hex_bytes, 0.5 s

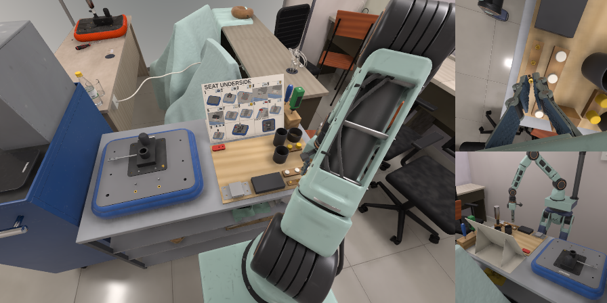R 337 697 439, -1 100 0, -69 -1 72, 9. Base. Camera 773, 0 78 62, 100 0 0

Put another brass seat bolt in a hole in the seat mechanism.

BEBBCE764806814607FFF800800800
